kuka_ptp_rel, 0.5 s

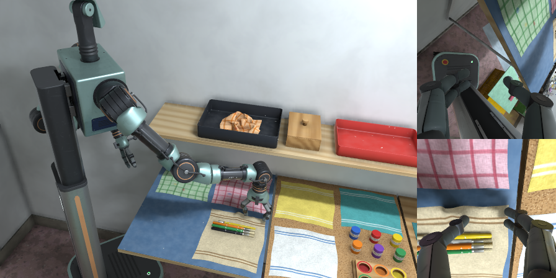R joints 30 24 49 21 -82 27, 537 -461 815, 0 1 -100, 73 -68 0, 62, tips 0 -40 146, 12 39 147, -12 39 147. L joints -48 -7 126 31 -74 80, 187 92 834, 14 -54 -83, 1 -84 55, 59, tips 0 39 146, 12 -38 146, -12 -38 146. Torso joints 810. Base. Camera -216 -1330 1975, 42 71 -56, 87 -49 2

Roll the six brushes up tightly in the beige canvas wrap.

R: PTP_REL {A1 1.59, A2 -0.83, A3 -5.41, A4 -0.82, A5 3.74, A6 -1.30}
R: GRIP(62.0)
L: GRIP(59.5)
